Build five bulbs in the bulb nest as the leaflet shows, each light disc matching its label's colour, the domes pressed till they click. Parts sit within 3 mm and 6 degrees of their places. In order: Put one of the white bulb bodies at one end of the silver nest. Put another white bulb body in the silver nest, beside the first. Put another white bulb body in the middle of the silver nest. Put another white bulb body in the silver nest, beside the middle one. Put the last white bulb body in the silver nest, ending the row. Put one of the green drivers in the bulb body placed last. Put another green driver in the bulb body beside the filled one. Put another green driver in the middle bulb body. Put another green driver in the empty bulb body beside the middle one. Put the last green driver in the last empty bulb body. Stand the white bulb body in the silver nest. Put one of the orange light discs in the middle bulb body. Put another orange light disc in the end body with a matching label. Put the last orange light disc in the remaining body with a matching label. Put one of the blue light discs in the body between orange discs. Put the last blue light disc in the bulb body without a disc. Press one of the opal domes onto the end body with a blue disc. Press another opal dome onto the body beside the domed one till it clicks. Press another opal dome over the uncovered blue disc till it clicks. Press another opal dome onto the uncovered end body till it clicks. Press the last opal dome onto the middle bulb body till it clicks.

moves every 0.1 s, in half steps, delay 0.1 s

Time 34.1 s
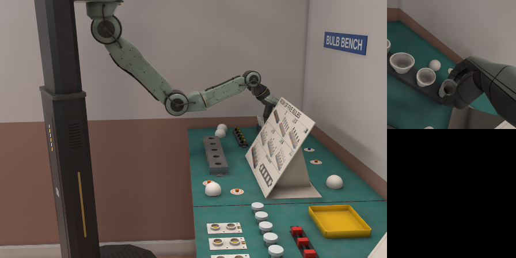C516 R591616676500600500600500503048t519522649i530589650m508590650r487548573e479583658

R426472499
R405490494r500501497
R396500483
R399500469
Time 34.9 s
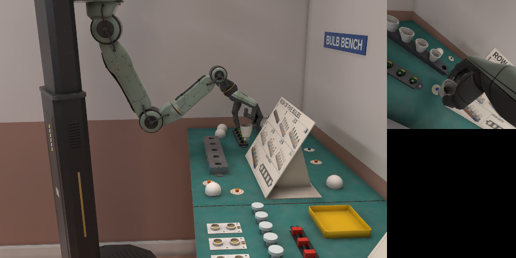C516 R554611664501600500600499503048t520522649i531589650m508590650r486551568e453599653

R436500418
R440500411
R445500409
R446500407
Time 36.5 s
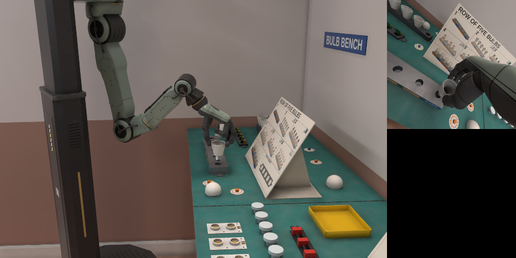C516 R521613613500600500600500503048t520522649i531589650m508590650r486551568e430606641

R499538502
R497534501
R498528499
R500518500
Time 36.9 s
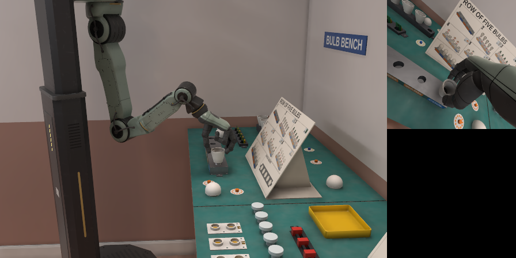C516 R521621614500600500600500503048t520522649i531589650m508590650r486551568e426606643

R500510500
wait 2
Rt501509499i500496500m500495499r500500499
Rt500503500i500499500m500498500r500500499
Rt500499500i500501500m500501500r500500501
Rr500500501
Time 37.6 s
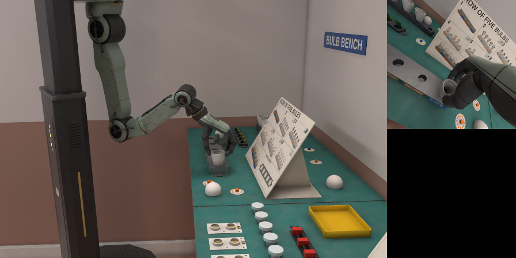C516 R521623614500600500600500503051t520521649i531590650m508591650r486551568e424607644

Rt500499500i500501500m500501500
Rt500499500i500501500m500501500
Rt500497500i500503500m500503500
Rt500494500i500506500m500507500r500499503
Ri500506500m500506500r500499506
Rr500499506
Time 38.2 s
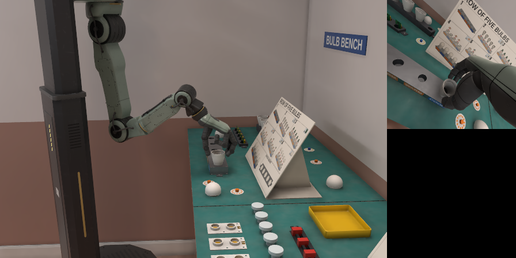C516 R521623614500600500600500503060t520516649i531595650m508596650r486551570e424607644

Rr500499506
Rr501498505
Rr501498504
Rr500499503
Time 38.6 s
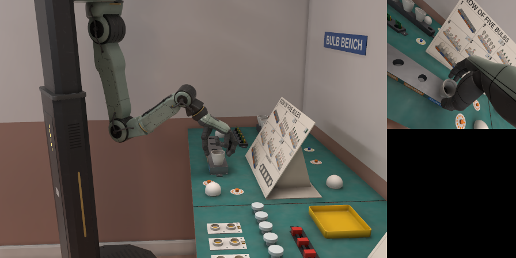C516 R521623614500600500600500503065t520514649i531598650m508598650r487549578e424607644

hold
hold
R501474503t500497500i500504500m500503500
R506452513
R523460544t500497500m500503500
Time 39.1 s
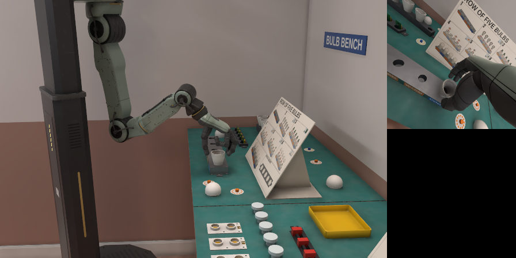C516 R521621614500600500600500503066t520514649i531598650m508599650r486548580e425606643

R539478575
R549488591
R552494593
R553494591
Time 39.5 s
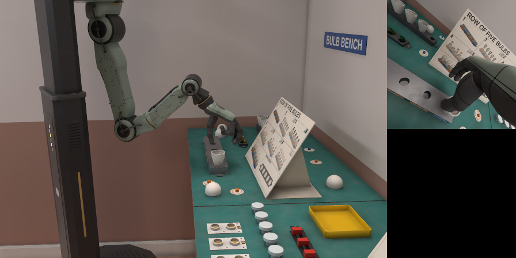C516 R529615628500600499600500503071t520511649i531601650m508602650r486548580e431606644

R553496591
R558494588
R561496585
R564496582
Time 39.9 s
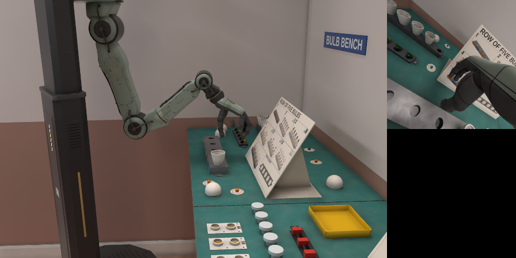C516 R541614648499600499600501503071t520511649i531601650m508602650r486548580e440604647

R567494581
R570494578
R573494575
R577494571
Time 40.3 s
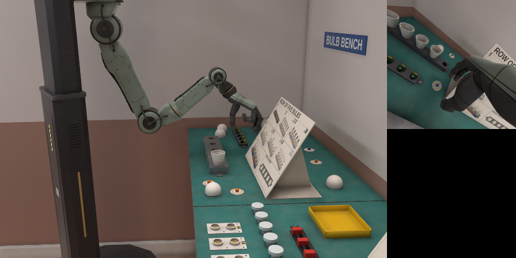C516 R556613666499600499600501503071t520511649i531601650m508602650r486548580e453599653

R580494568
R584496563
R584496561
R585494560
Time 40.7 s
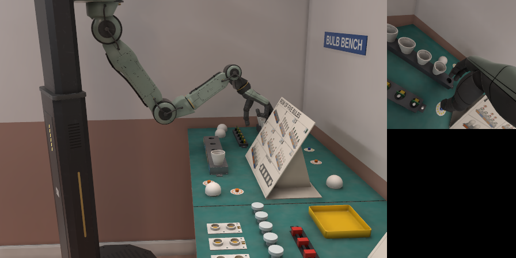C516 R573612682499600499600501503071t520511649i531601650m508602650r486548580e468591661

R580496556
R558508540
R534520523
R516516508
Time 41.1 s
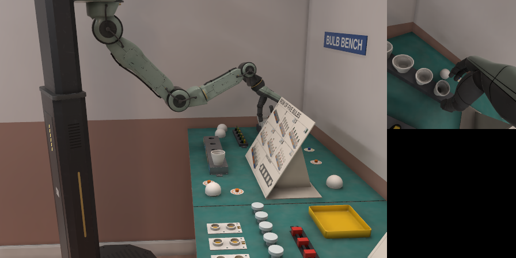C516 R590612694499600499600501503071t520511649i531601650m508602650r486548580e481580667

hold
R499502496
hold
hold
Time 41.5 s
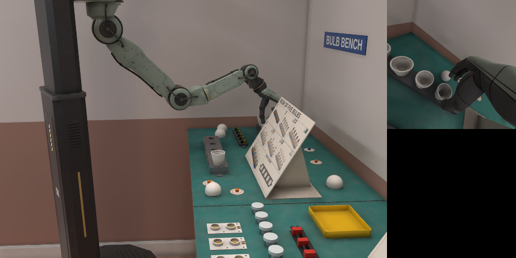C516 R592614695500600500600500503071t520511649i531601650m508602650r486548580e482579668

hold
R501522498
R503542499t500502500i500498500m500498500
R500544500t500506500i500495500m500495500
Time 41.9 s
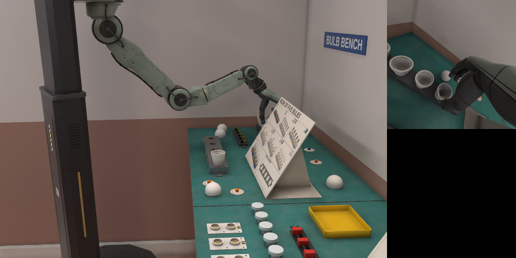C516 R592616695500600500600500503071t520511649i531601650m508602650r486548580e481580667

R500530500t500509500i500491500m500491500
Rt500511500i500490500m500489500
R500502500t500510500i500489500m500489500
Rt500503500i499498500m500498500r500500499
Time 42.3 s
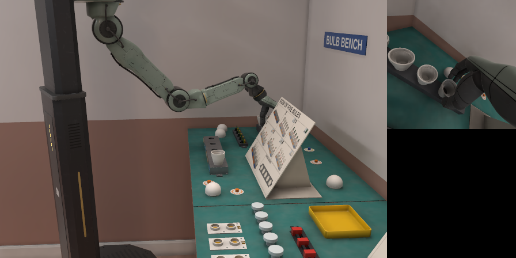C516 R592623695500600500600500503055t520519649i531593650m508593650r486548580e480581667

Rt500506499i499498500m500498499r500500497
Rt501512498i499497499m500496498r500500496
Ri500495499
R500496500t500513498i500493499m500493498r500500497
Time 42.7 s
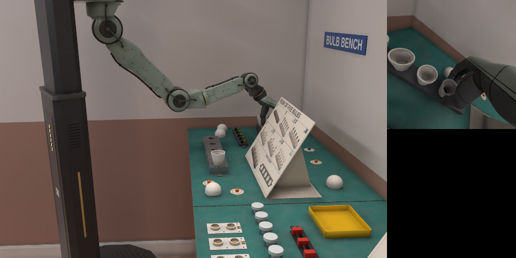C516 R592623695500600500600500503049t520522649i531591650m508591650r486548577e480581667

R500476500t500512498r500500497
R497454497i499493499r500500497
R482448485r500501497
R461456467r500501497
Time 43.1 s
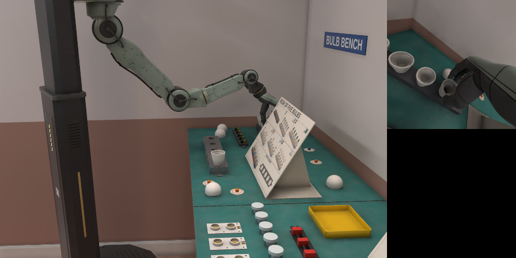C516 R592618695500600500600500503048t519523648i531590650m508590650r486548573e481580667

R439474449
R425490436r500501497
R416500430
R416500430
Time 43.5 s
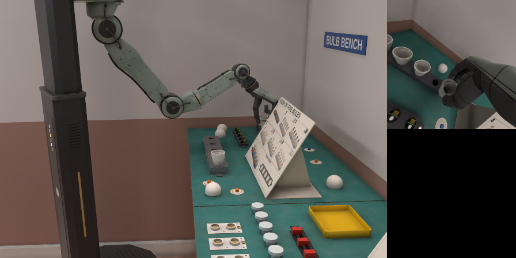C516 R580611684501600500600499503048t519522648i531590650m508590650r486550570e472588662

R416500430r500502498
R417500428
R417500428
R416500430
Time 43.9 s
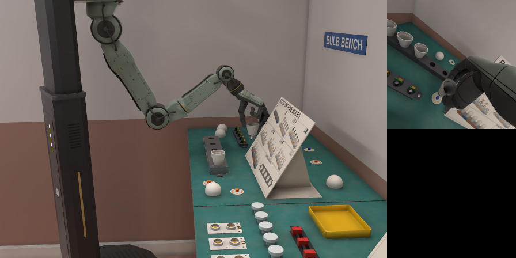C516 R561611669501600500600499503048t519522648i531590650m508590650r486552567e457597654

R416500430
R417500428
R417500428
R416500430
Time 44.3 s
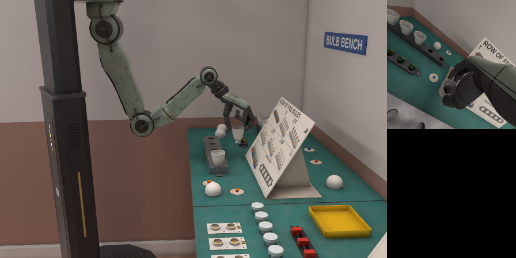C516 R543610654501600500600499503048t519522648i531590650m508590650r486552567e442603649

R416500430
R421502434
R443514452
R466524471
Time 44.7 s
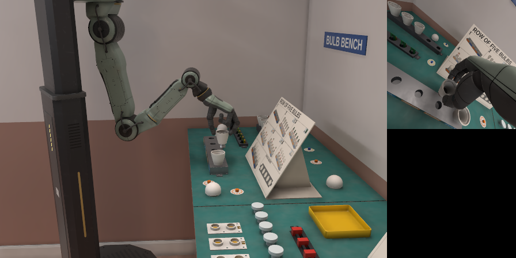C516 R525610639501600500600499503048t519522648i531590650m508590650r486552567e428606646

R486518486
hold
R498502499
hold
